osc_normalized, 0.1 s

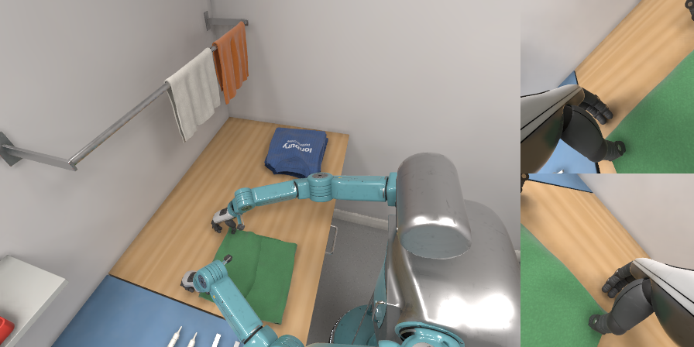R 742 -93 796, -4 -1 -100, 99 12 -4, 43, tips 16 18 124, 21 76 125, 4 76 125. L 727 156 797, -4 0 -100, -100 0 4, 42, tips 15 -18 124, 21 -75 125, 4 -76 125. Base. Camera 344 444 1730, 28 -66 -69, -94 -33 -6

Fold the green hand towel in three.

[-0.004, 0.001, 0.001, 0.000, 0.007, 0.000, 0.14, 0.000, 0.013, 0.000, 0.000, -0.012, 0.000, 0.000, -0.015, 0.000, -0.003, -0.003, 0.002, 0.000, 0.000, 0.000, 0.15, 0.000, -0.009, -0.001, 0.000, 0.017, -0.003, 0.000, 0.015, 0.000, 0.000, 0.000, 0.000]
